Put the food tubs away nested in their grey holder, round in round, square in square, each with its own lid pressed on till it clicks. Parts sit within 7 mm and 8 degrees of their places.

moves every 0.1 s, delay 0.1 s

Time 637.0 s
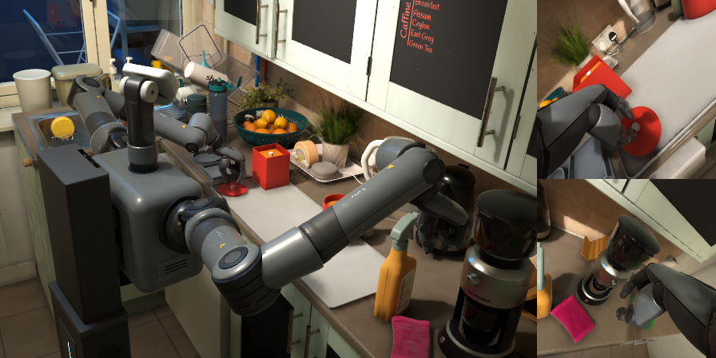C527 R590653484501600501600499504008t517529623i525563625m506544575r487541566e498640436 L481719676500600501405501468008t517471623i525437625m506456575r487459566e374640650

L500511501
L500508500
hold
hold
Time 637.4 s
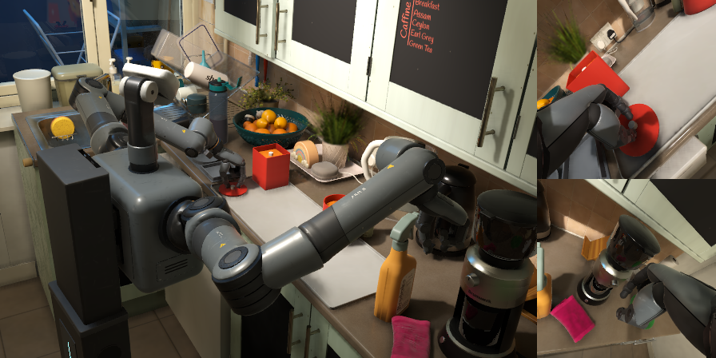C527 R590653484501600501600499504008t517529623i525563625m506544575r487541566e498640436 L481722677501600501405501468008t517471623i525437625m506456575r487459566e375641651

L499503500t500500501i500499500
hold
Lt500499500i500503500
L499502500t500495500i500505500
L500501500i500505500
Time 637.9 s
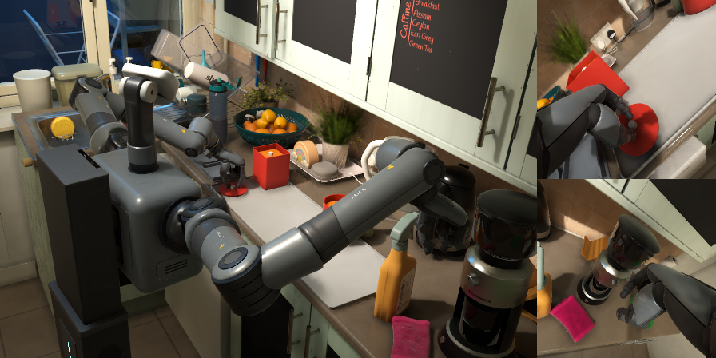C527 R590653484501600501600499504008t517529623i525563625m506544575r487541566e498640436 L481722677501600501405501468006t517469624i525438625m506456575r487459566e375641651

Lt500495500i499506500
L500501501t500494500i500501500
Lt501496498i500504498
Lt501491497i499509496m500500498r500500498
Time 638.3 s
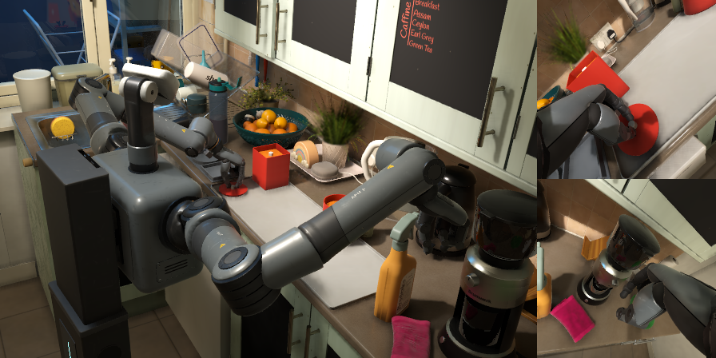C527 R590653484501600501600499504008t517529623i525563625m506544575r487541566e498640436 L481722677500600501405501468002t517467624i525440625m506456575r487459566e375641651

Lt502487495i499514494m500500497r500500497
L499501500m500500497
Li499513495m500500497r500500497
Lm500500497r500500497
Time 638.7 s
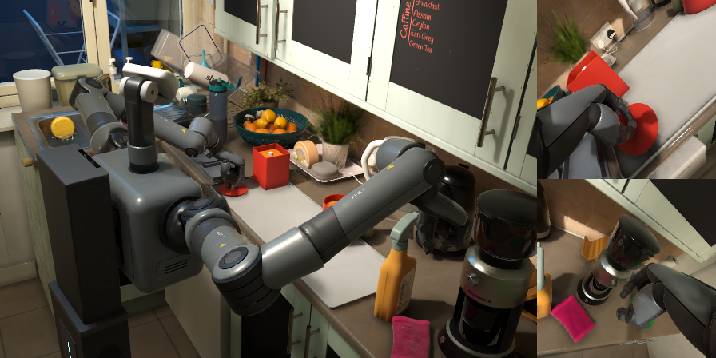C527 R590653484501600501600499504008t517529623i525563625m506544575r487541566e498640436 L481722677500600501405501468000t516466623i525442624m506456571r487459563e375641651

L500500500m500500497
L500494500m500500497r500500497
L501488500
L503483498m500500497r500499497
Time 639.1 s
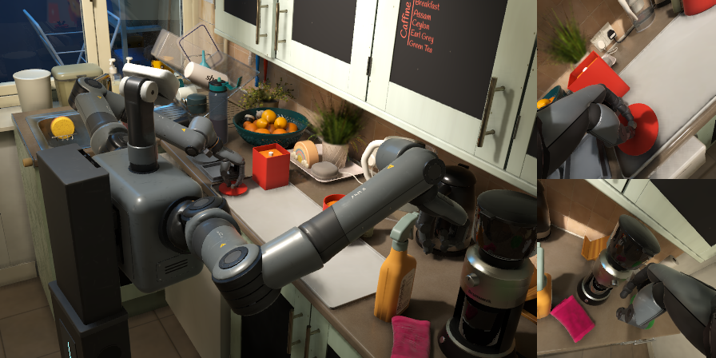C527 R590653484501600501600499504008t517529623i525563625m506544575r487541566e498640436 L481720677500600501405501468000t515465623i525442624m506456567r487459559e375640650

L507481494499500500500t503492498i499509497m500500497
L513481489t503496499i500505498
L520481485m500499499r500499500
L527481479t502495499
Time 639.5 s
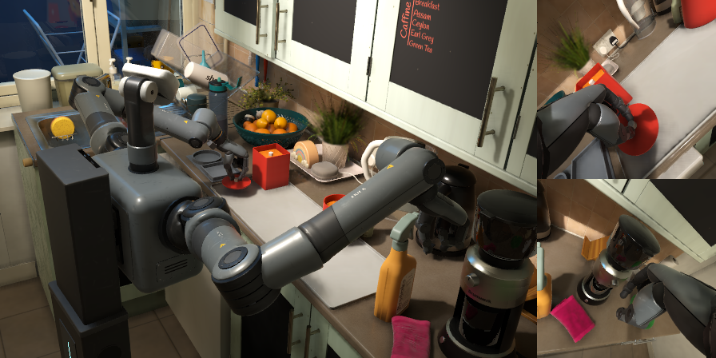C527 R590653484501600501600499504008t517529623i525563625m506544575r487541566e498640436 L486712672500600500405500468002t516467623i525441624m506456565r487458558e376640651

L532482474m500500501e523499512
L537483469
L540482467
L541483466
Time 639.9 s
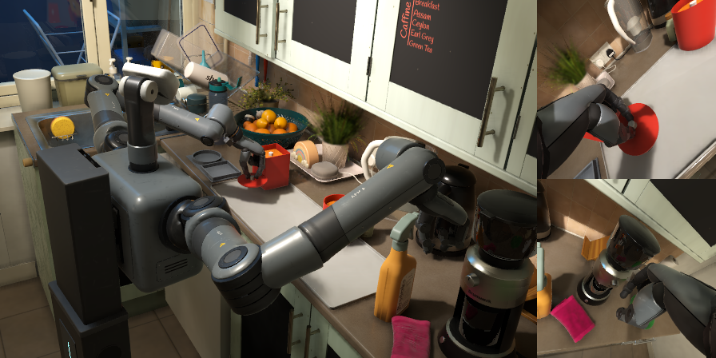C527 R590653484501600501600499504008t517529623i525563625m506544575r487541566e498640436 L502704659500600500405500468002t516467623i525441624m506456565r487458558e388640657

L541483467t502493498i499507498
L541483467t502494499i500506499e545497509
L541483466500500500500
L542483466r500500501
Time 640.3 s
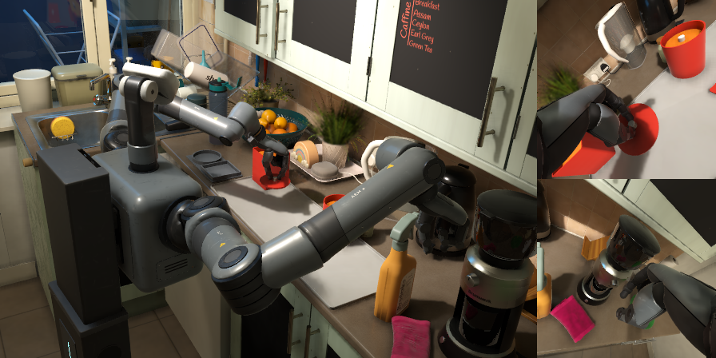C527 R590653484501600501600499504008t517529623i525563625m506544575r487541566e498640436 L519696644500600500405500467002t516467624i525441625m506456565r487458558e408639660

L541484467
L540485467e548495495
L540486467e549493490
L539488468
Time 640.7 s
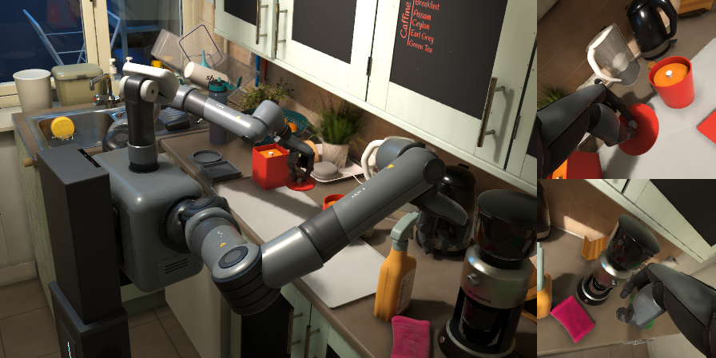C527 R590653484501600501600499504008t517529623i525563625m506544575r487541566e498640436 L537690628500600500405500467002t516467624i525441625m506456565r487458559e429637658

L537489469
L533491472t502493498i499507497
L529494476t502494498i500506498
L525497480e527497485
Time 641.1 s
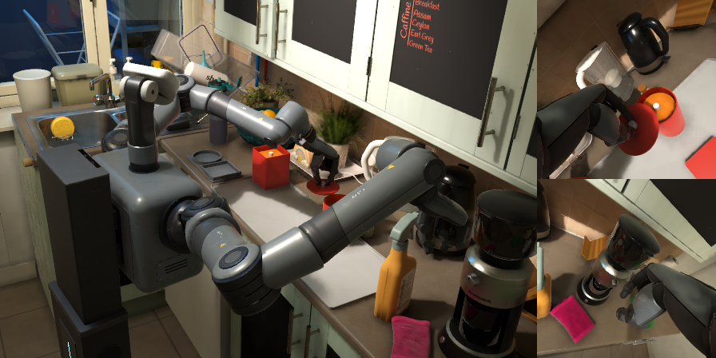C527 R590653484501600501600499504008t517529623i525563625m506544575r487541566e498640436 L552686615499600500405499467002t516467624i525442625m506456565r487458559e446637651

L521498483
L517501486
L513503489
L508506494
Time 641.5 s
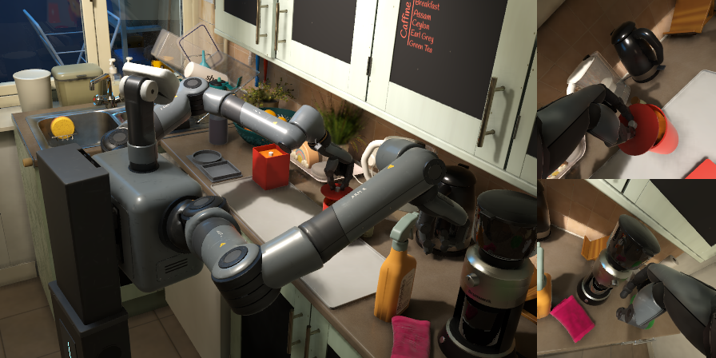C527 R590653484501600501600499504008t517529623i525563625m506544575r487541566e498640436 L559686609500600500405500467002t517467623i525441625m506456565r487458559e455637646

L505507497
L502506498
L500503499
hold
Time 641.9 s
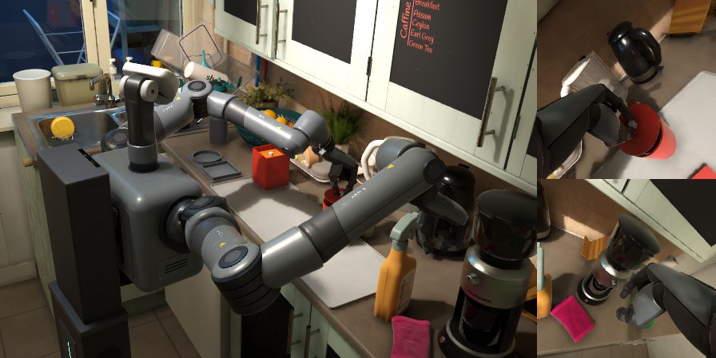C527 R590653484501600501600499504008t517529623i525563625m506544575r487541566e498640436 L561689608500600500405500467002t517467623i525441625m506456565r487458559e456638645

hold
hold
L499503499
L499505498
L499505499
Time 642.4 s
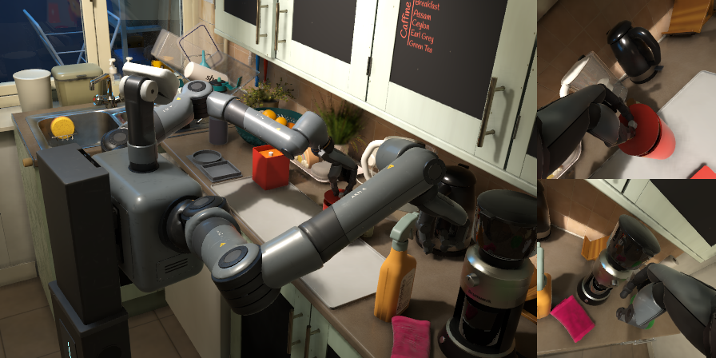C527 R590653484501600501600499504008t517529623i525563625m506544575r487541566e498640436 L560690607500600500405500467002t517467623i525441625m506456565r487458559e456639645

L499505500
L499507500
L500508500
L500509500
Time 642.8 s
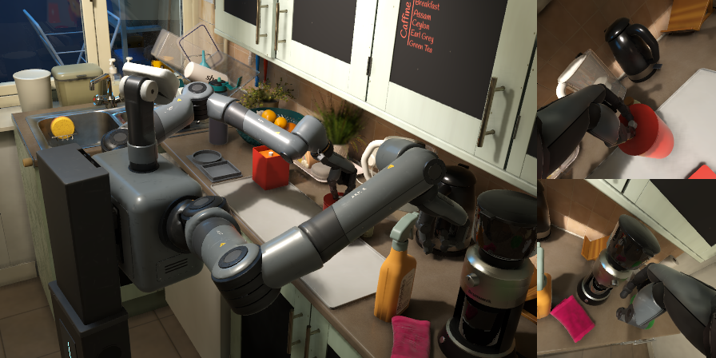C527 R590653484501600501600499504008t517529623i525563625m506544575r487541566e498640436 L560693607500600500405500467002t517467623i525442625m506456565r487458559e456640645

L500511500
L500516500t502492498i499507497r500500499
L500519500t502491498i499509497m500500499
L500519501t501489497i499510496r500500498
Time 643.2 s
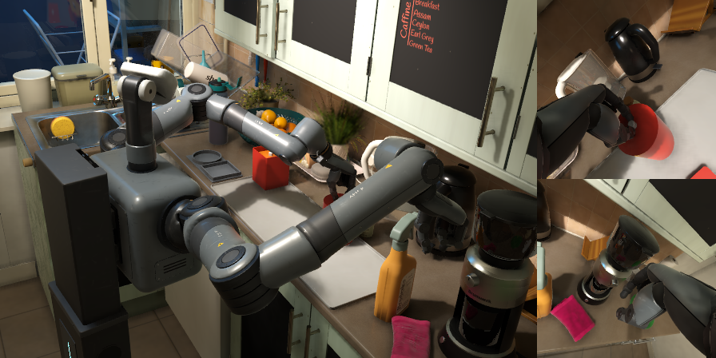C527 R589652483501600501600499504008t517529623i525563625m506544575r487541566e498640436 L560693607502600500405502467001t516466623i525441625m506456565r487458558e456641646

L500519501t502489497i499512496m500499498
R504502501 L501519500t502487496i499513495
hold
L500518501
L501512501r500499500e500498499
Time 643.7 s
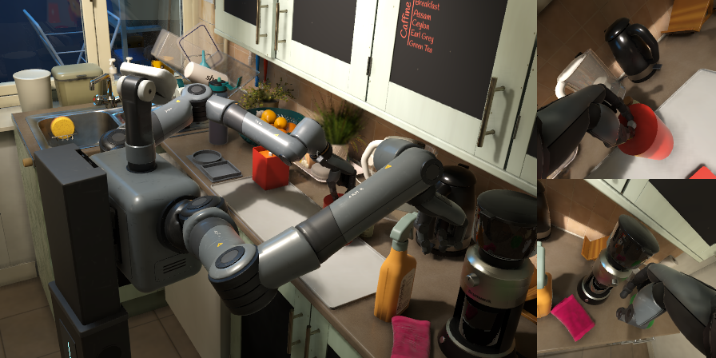C527 R589653483501600501600499504008t517529623i525563625m506544575r487541566e498640436 L560693607502600500406501467001t516466623i525441625m506455563r486458557e457641645

L501506501e501496498
R503500502 L500503501
L500500501
L499495501
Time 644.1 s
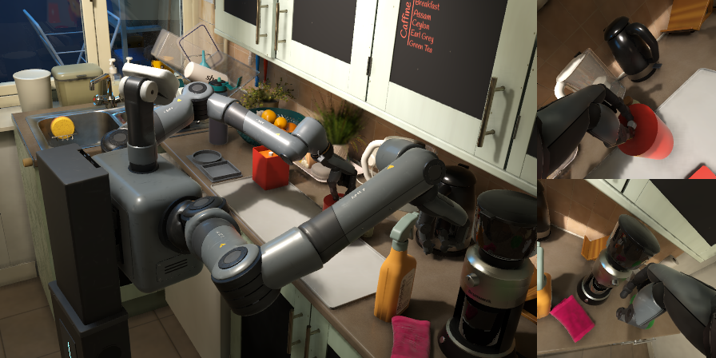C527 R590653484501600501600499504008t517529623i525563625m506544575r487541566e498640436 L560693607500600500405500467001t515466623i524442624m506455563r486457557e456640645

L499490501
L498484502
L495481506
L489480512500499500500
